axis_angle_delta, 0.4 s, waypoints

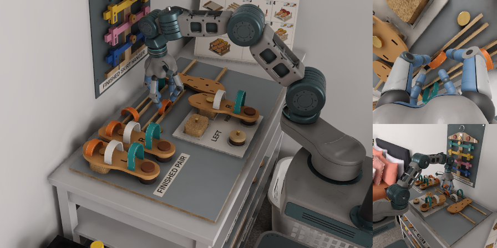R 644 -26 72, -14 -9 -99, 99 7 -14, 34, tips 0 -27 157, 47 0 158, 0 26 157, -47 0 158. Base. Camera 37 1078 876, 34 -73 -59, -88 -47 6

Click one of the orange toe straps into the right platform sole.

position: 0.0 -0.1 -2.9; gripper: 3.3; index: 0.0 0.0 0.0; middle: 0.0 0.0 0.0; ring: 0.0 0.0 0.0
base: 0.0 0.0 0.1
